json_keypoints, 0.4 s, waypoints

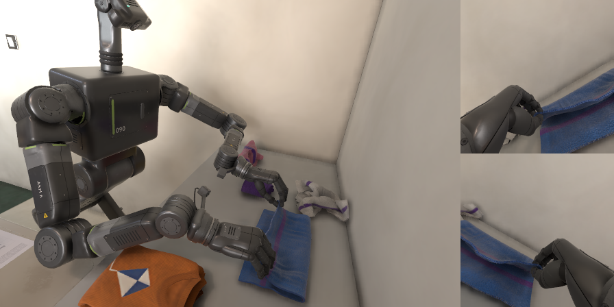R 624 -137 862, 47 28 -84, 84 14 52, 0, tips 17 45 122, 20 58 125, 4 55 124, -12 52 122, -27 53 109. L 588 111 861, 60 -5 -80, -80 -13 -59, 0, tips 16 -44 122, 20 -58 125, 4 -54 124, -13 -51 122, -28 -53 109. Base. Camera 715 -563 1304, -38 83 -40, 89 45 9
{"right": {"points": [568.1, -170.4, 962.3, 616.1, -138.5, 856.6, 632.9, -135.7, 867.0], "thumb": [17.1, 44.9, 122.0], "index": [20.3, 58.2, 125.4], "middle": [4.0, 55.0, 124.4], "ring": [-12.4, 51.8, 122.0], "little": [-27.5, 53.3, 109.4]}, "left": {"points": [515.9, 116.7, 957.2, 579.9, 109.9, 855.4, 595.8, 112.5, 867.2], "thumb": [15.9, -43.9, 122.0], "index": [20.3, -57.9, 125.4], "middle": [3.9, -54.0, 124.1], "ring": [-12.6, -51.0, 121.8], "little": [-27.5, -53.0, 109.1]}, "base": [0.0, 0.0, 0.000]}

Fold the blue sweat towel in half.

{"right": {"points": [581.8, -178.5, 967.8, 616.3, -139.6, 859.2, 634.1, -136.0, 868.0], "thumb": [17.8, 59.6, 115.3], "index": [19.8, 45.0, 120.3], "middle": [4.4, 51.6, 122.6], "little": [-27.4, 53.7, 109.4]}, "left": {"points": [515.8, 116.6, 957.1, 579.8, 109.7, 855.4, 595.7, 112.3, 867.2], "thumb": [17.4, -59.4, 115.1], "index": [19.8, -44.6, 120.2], "middle": [4.3, -50.1, 122.1], "little": [-27.5, -52.9, 109.1]}, "base": [-0.2, 0.0, 0.000]}
